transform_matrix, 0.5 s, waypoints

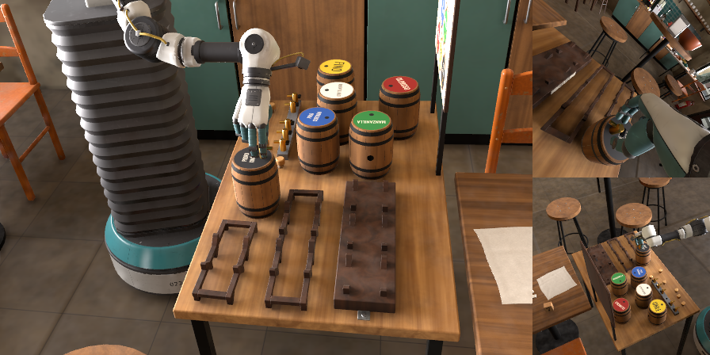R 370 -693 181, -2 2 -100, -29 -96 -1, 32, tips 15 24 124, 24 70 125, 6 71 125, -10 41 63, -22 40 56. Base. Camera 345 -1784 918, 2 80 -60, 99 -10 -10
matrix: 0.956 -0.292 -0.021 0.370 -0.292 -0.956 0.020 -0.693 -0.026 -0.013 -1.000 0.181; gripper: 0.032; thumb: 0.015 0.024 0.124; index: 0.024 0.070 0.125; middle: 0.006 0.071 0.125; ring: -0.010 0.041 0.063; little: -0.022 0.040 0.056
base: 0.000 0.000 0.000

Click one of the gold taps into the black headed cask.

matrix: 0.956 -0.292 -0.021 0.364 -0.292 -0.956 0.020 -0.713 -0.026 -0.013 -1.000 0.207; gripper: 0.034; thumb: 0.015 0.022 0.125; index: 0.024 0.071 0.125; middle: 0.006 0.072 0.125; ring: -0.010 0.041 0.066; little: -0.022 0.040 0.058
base: 0.000 -0.001 0.000
